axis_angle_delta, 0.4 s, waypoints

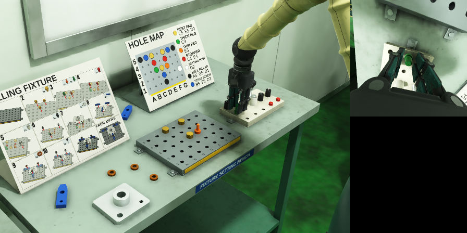R 571 -585 59, 0 0 -100, 91 -41 0, 30. Camera 290 883 913, 29 -80 -53, -93 -36 3

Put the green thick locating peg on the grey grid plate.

position: 0.0 0.0 -1.5; rotation: -0.37 -0.89 0.28 0.2
